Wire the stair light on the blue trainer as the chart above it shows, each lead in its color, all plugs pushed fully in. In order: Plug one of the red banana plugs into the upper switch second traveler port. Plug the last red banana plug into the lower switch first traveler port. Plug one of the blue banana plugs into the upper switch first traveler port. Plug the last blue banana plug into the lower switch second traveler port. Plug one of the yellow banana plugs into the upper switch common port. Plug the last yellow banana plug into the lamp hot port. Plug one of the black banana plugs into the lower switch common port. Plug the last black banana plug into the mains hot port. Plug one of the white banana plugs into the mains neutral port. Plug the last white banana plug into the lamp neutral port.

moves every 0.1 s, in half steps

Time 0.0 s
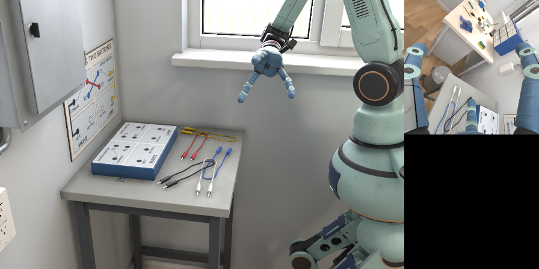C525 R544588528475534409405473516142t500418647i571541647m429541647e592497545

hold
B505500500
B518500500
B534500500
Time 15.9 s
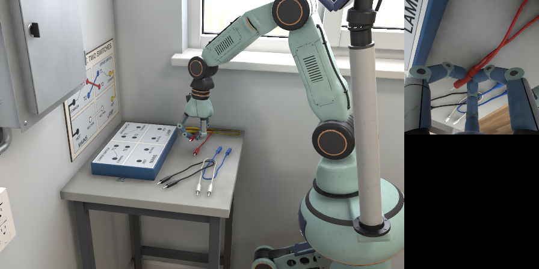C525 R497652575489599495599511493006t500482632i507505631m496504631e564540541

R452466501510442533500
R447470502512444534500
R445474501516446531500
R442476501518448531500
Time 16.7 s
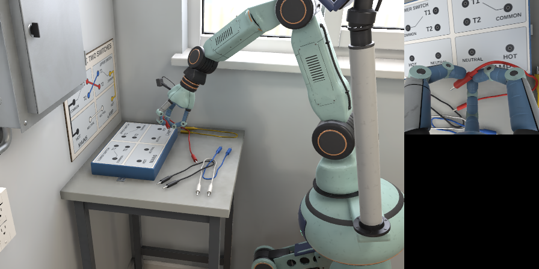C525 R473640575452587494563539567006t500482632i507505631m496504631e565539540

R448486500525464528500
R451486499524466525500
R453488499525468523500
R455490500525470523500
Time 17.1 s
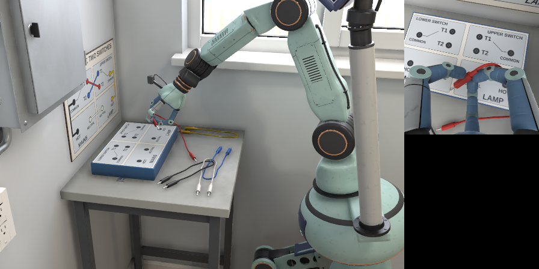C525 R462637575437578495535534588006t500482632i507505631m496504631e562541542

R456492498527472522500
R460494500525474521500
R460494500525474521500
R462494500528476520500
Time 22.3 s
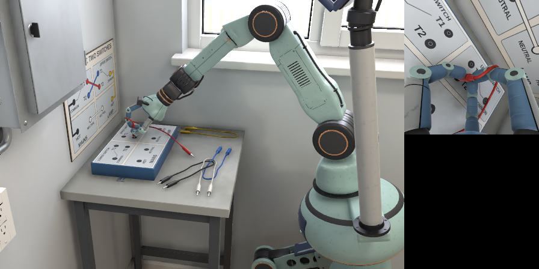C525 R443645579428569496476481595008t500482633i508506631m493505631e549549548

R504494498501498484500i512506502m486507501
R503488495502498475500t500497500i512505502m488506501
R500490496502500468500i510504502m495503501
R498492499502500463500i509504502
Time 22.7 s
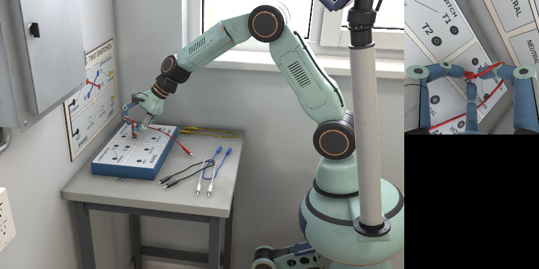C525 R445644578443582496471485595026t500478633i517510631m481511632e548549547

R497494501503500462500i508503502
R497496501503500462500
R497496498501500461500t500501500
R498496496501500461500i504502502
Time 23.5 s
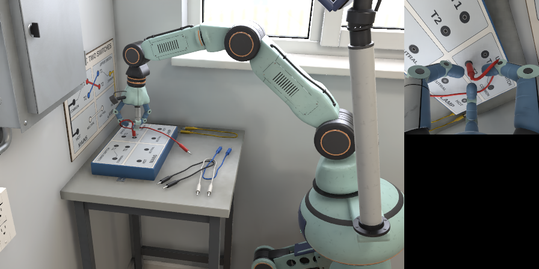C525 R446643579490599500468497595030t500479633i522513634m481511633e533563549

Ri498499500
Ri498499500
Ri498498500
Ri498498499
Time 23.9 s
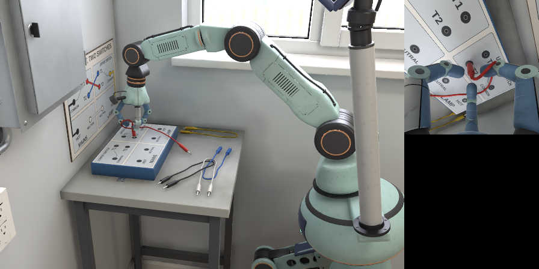C525 R446643578490599499468497595028t500479633i520511634m481511633e532564549

R498500499
Ri499499499
hold
Ri499500500
Ri499500500
hold
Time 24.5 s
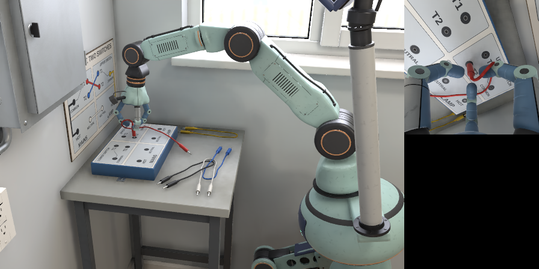C525 R446643578490599499468497595026t500479633i518511633m481511633e532564549

R498500499t500505500i495497500m505497500
R497498498
R496498500
R497500501t500504500i495497500m505497500
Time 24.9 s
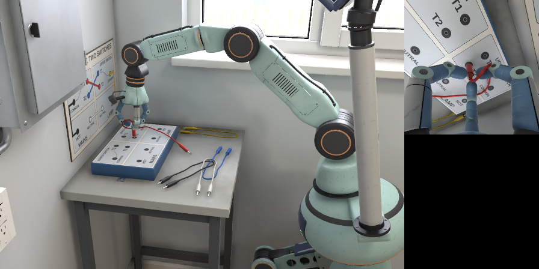C525 R445643578490599499468497595017t500484633i514508633m485509633e532564549

Rt500504500i496497500m505497500
Rt500504500i496497500m505497500
Rt500504500i495497500m505497500
Rt500499500i495497500m505497500
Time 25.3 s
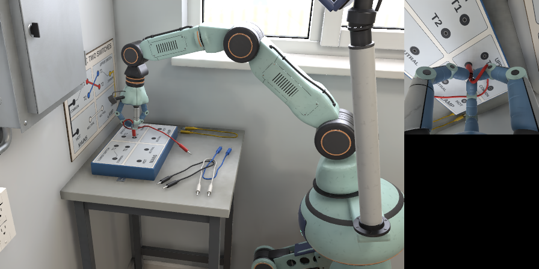C525 R445643578490599499468497595007t500487633i509505633m490506633e532564549

Ri495497499m501499499
Rt500504498i496498497m505497496
R502502501t500511494i489494490m512493490
R504504500t500514491i486492486m516491486
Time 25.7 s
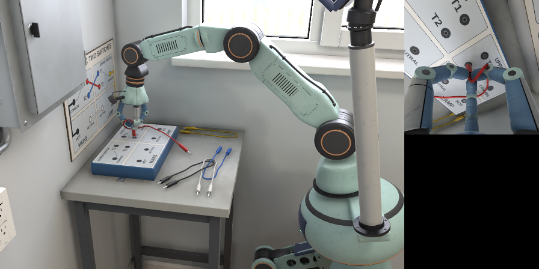C525 R446643578490599499468497595006t500487633i507505633m491506634e532564549

R503508499i486492487
R500514500t500514490i484490485m517489484
R500520500t500516489i482489483m519488482
R502524501t500517488i481488481m521487480
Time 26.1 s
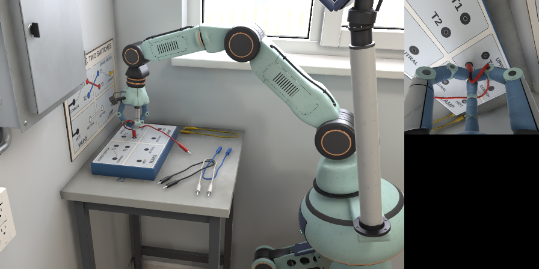C525 R446644578489599500468497595006t500487633i507505633m491506634e532564549

R500528500
R500526500
R500526500
hold
hold
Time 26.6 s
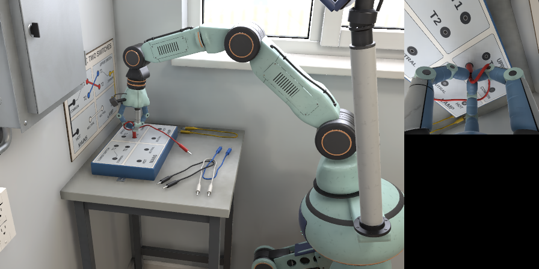C525 R446645578489599500468497595006t500487633i508505633m491506633e532564549

R500514500
R500504500
R500500500
R500498500i481489482m520488481
Rt500508495i490494492m511492491
Rt500489506i510505505m491504504
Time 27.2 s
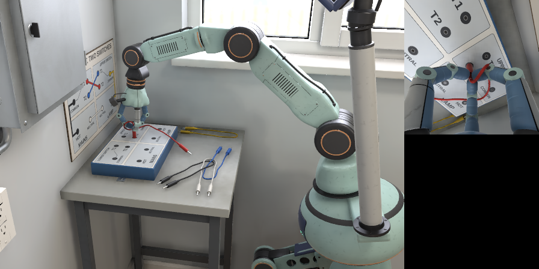C525 R446645578490599499468497595005t500488634i508505633m491506634e532564549

Rt500479509i526514510m475513509
Rt500472509i531517510m471516510
Ri530517507m478513507
R498500499t500489502i522513502m491506502
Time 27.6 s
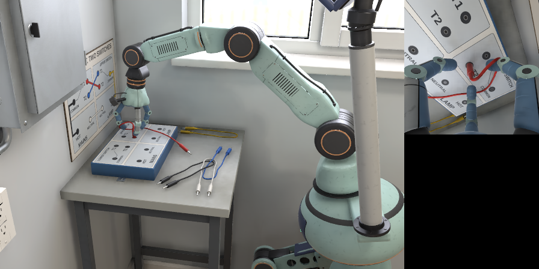C525 R446644578490599499468497595060t500462643i533519643m466519643e532564549

Rt500497500i515509500
Rt500499500i509505500
Ri505502500
Ri501500501
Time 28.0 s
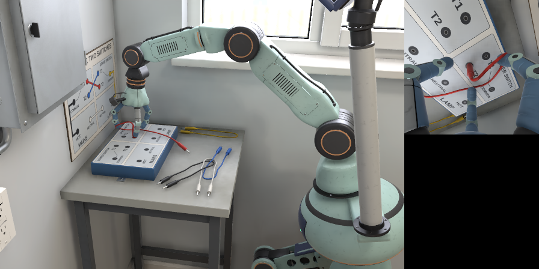C525 R446644578490599499468497595073t500459643i545526643m464521644e532564549

R500500500i499499501
R500496500i497498501
R501488503501500503500i496497500
R506480506501500506500i495497500
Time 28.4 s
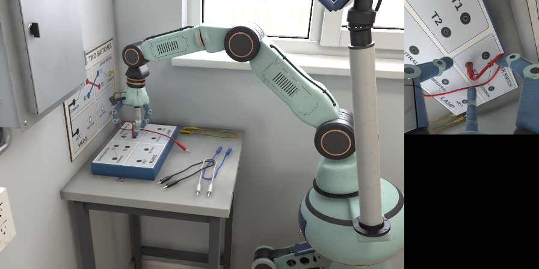C525 R446643578489599500468497595071t500459644i542524644m464521644e533563549

R515470514504500509500i495497500
R521460523506500513500i496498500
R529454533509500520500i497498499
R535450541510500525500i498499499
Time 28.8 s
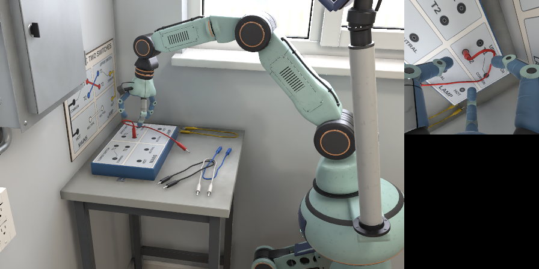C525 R450635583479598504468489594067t500459644i537521644m464521644e542555548

R540446545511502528500
R543444544510504525500
R551452532503512514500
R558466513492526505500
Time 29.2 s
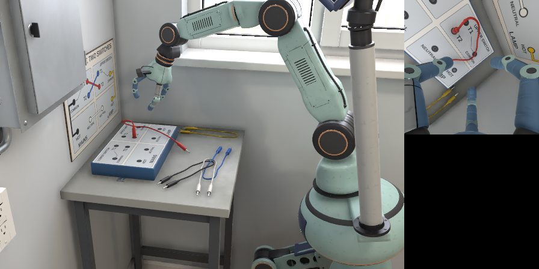C525 R460623592462592511475479594066t500459644i536521643m464521644e556544545

R566494485485544505500
R571522460481558507500t500503497i495497493m505497493
R569540444478564500500t500509493i489494489m510494489
R561550442477560488500t500511489i490494490m510494490
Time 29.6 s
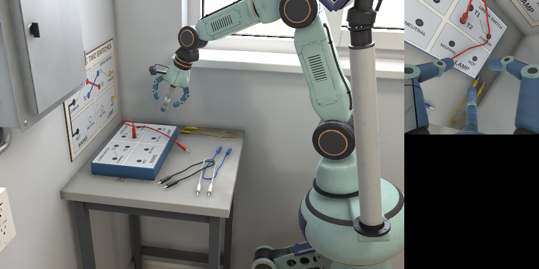C525 R475626585464592513515492599056t500463641i531518638m470518638e568538538

R551554445474556474500t500510492i491495495m509494495
R545556448474554467500i492495498m508495498
R535560456480548468500t500503499i495497500m505497500
R527560469487540475500t500503500i496498500m504498500
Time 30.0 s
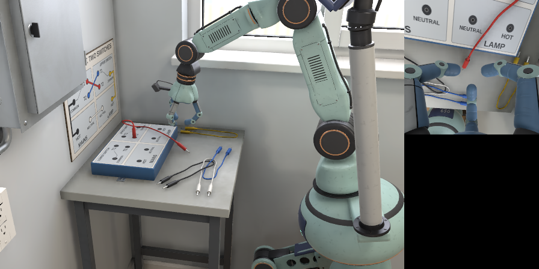C525 R485639573487599507553501585034t500473633i521512633m479512633e565539538

R516554482492524486500t500505500i498499500m502499500
R508542491496508495500t500504499m501499499
R503530495t500506498i495497497m505497497
R501518498t500501499i498499499m502499499
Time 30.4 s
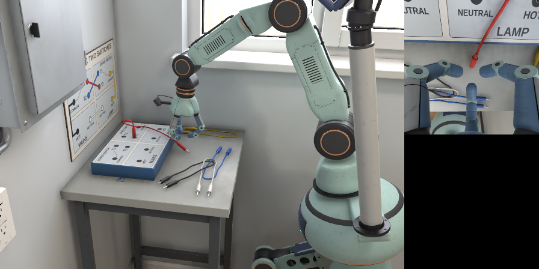C525 R488648571494600504562500579028t500477633i519511633m481511633e560541540

R500508500t500503498i494497497m506497497
Rt500500501i502501501m498501501
hold
hold
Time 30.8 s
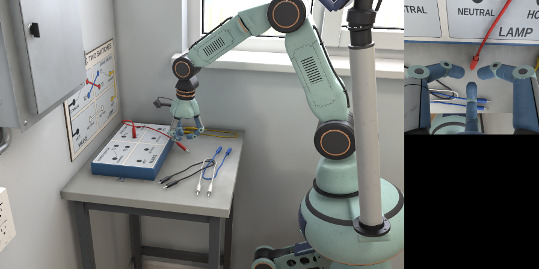C525 R488650571494600504562500579024t500479632i517510631m483510631e559542540

Ri502501501
hold
hold
R501500503
hold
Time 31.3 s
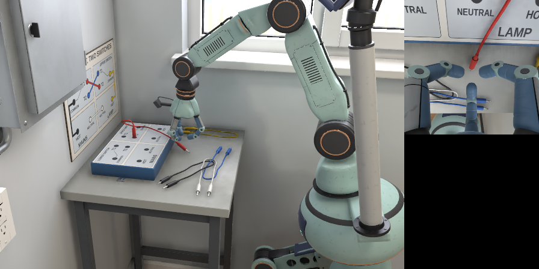C525 R488650571494600504562500579026t500479633i518511632m482511632e559542540

R500500500
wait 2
R501492498505496503500
R503484495512490508500
R509486489521480511500
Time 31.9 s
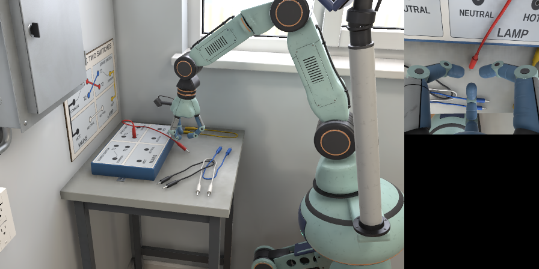C525 R488648570491599508559499581026t500479633i518511632m482511632e562540538

R510492488531472515500
R510496485535470515500
R510498485535474513500
R509502486530478509500
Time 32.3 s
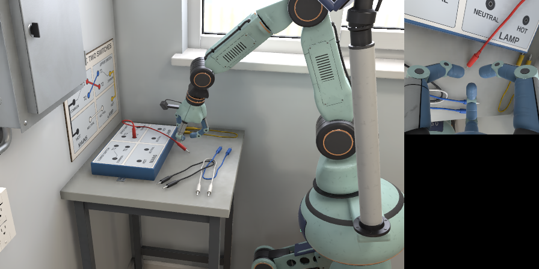C525 R490647568478593529542482589026t500479633i518511632m482510632e571536534

R506504490522484507500
R503504495514488504500
R502504497510492504500
R501504498506496502500
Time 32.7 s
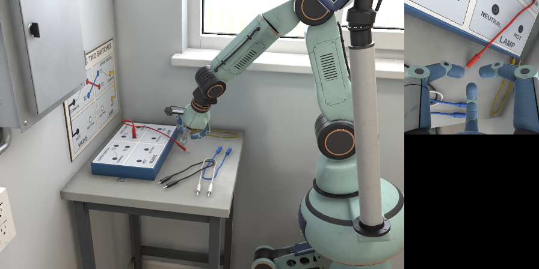C525 R490648567470588538534472590026t500479633i518511632m482510632e574536533

R501506498
hold
hold
hold
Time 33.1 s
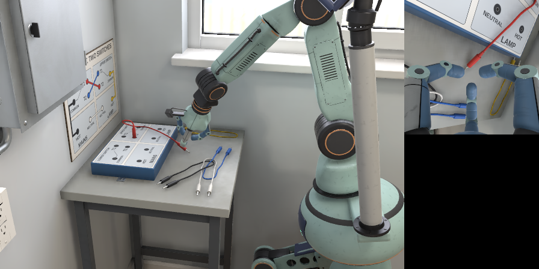C525 R491648567470587539533471590026t500479633i518511632m482510632e573536533

R498504503493500503500
R495510508484498506500
R491514514477498509500
R490516515474498512500
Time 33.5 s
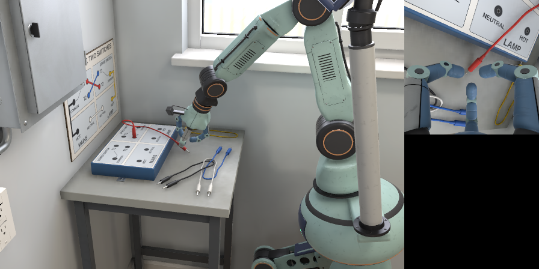C525 R489651568465590526533485593026t500479633i518511632m482510632e573536533

R490514515476498511500
R493514515479500510500
R493514515477500509500
R490516515476498511500
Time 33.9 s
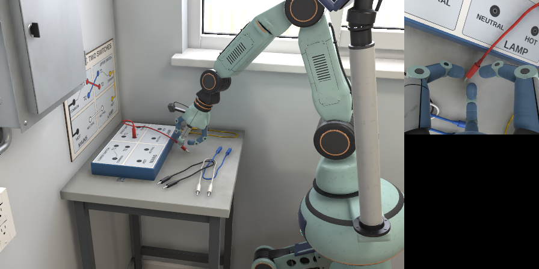C525 R487654571458590510533505594026t500479633i518511632m482510632e570537536

R489516514476498511500
R491516511480498509500
R493514507486498508500
R498514503
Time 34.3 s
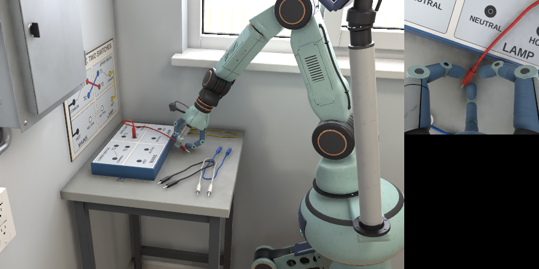C525 R485657573453588499531518593026t500479633i518511632m482511632e565539540

R500510500
R500508500
hold
R500502500
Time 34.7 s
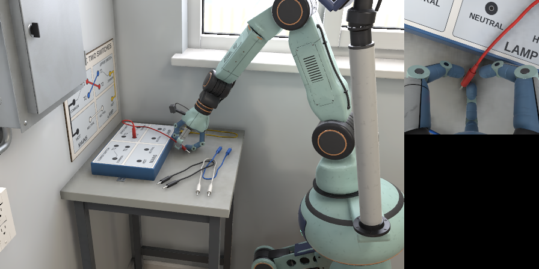C525 R485659573452588498531519593026t500479633i518511632m482510632e564540541

Rt500504500i497499500m503499500
Rt500505500i496498500m504498500
Rt500505500
Rt500504500i496497500m504498500
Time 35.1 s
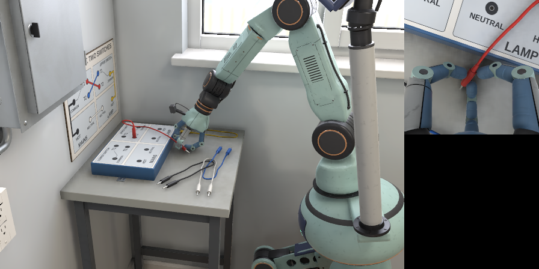C525 R485659573452588498531519593018t500484633i515509632m485509632e564540541

Rt500504500i496497500m504498500
Rt500499500m504497500
Ri501500500m504497500
Rm504496499
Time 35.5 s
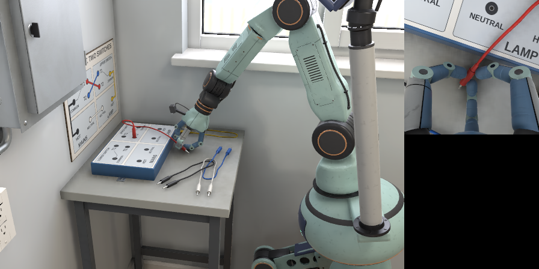C525 R485659573452588498531519593015t500483633i513508633m488507633e564540541

Rm504497500
Rt500503498i496498498m502498498
Rt500506496i491495495m506496495
Rt500509494i488493492m509494491
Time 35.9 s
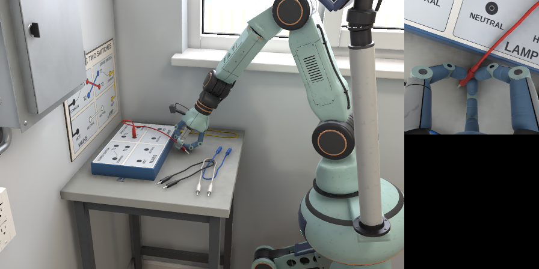C525 R485659573452588498531519593012t500483632i512507632m491506632e564540541

hold
Rt500509496
Ri495494496m506493495
Rm505493495
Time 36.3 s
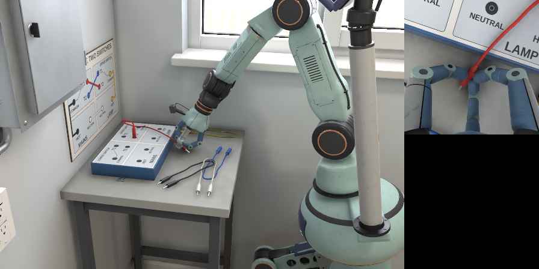C525 R485659573452588498531519593007t500485631i507507630m494507631e564540541

hold
hold
R501502498496506488500
R502506497493512477500
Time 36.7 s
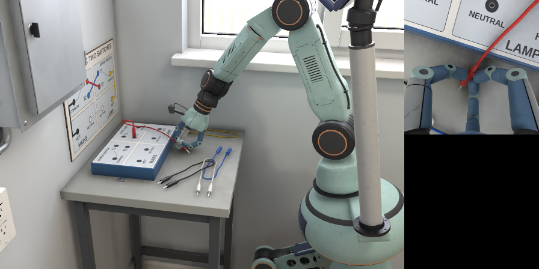C525 R486659573458591498535519592007t500485632i507507630m494507631e563540541

R500506496496516473500
R500506496497516472500
R501506498496516469500
R503508499496516469500
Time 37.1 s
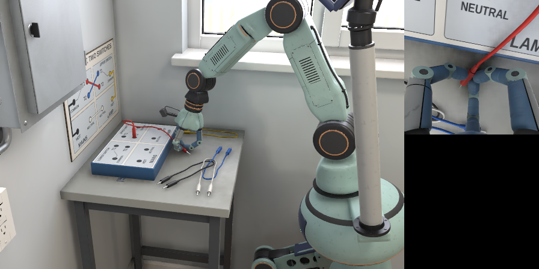C525 R487661572478598499549512586007t500485632i507507630m494507631e559542542

R501508498497516472500
R502506497497516472500
R502506497495516471500i495493495m505491494
R501506498496514473500t500506497i496495496m504494496
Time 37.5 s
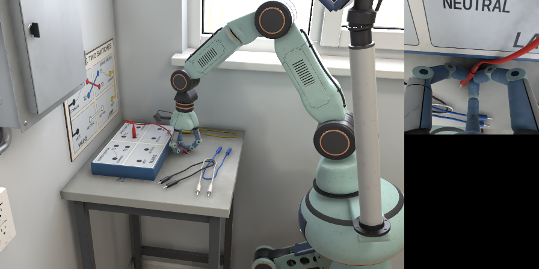C525 R488662571499600497561503579007t500485632i507507630m494507631e552546544

R500508500498508485500t500502499i499498499m501498499
R500508500499504494500t500499500i501501500m499501500
R501506498t500497500i503502500m497502500
R500506500t500496500m497502500
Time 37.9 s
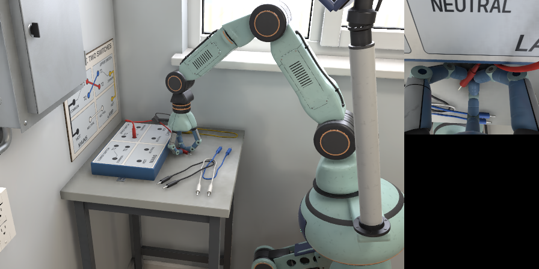C525 R488663571504600496563500578011t500483632i508509630m493509631e549549545

Rt500497500
R500504500i502500500
Rt500505501i500496502m501495501
hold
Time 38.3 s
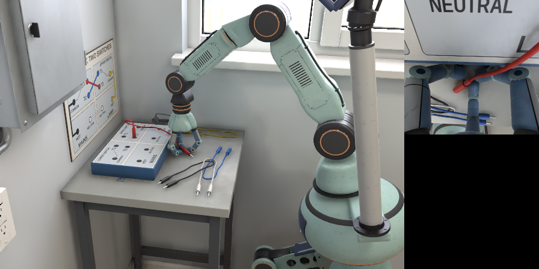C525 R488664571504600496563501578011t500484631i510508631m492507632e549549545

hold
Rt500504501i498497502m503497501
Rt500504501i497498502m503497501
Ri497498501m504498500
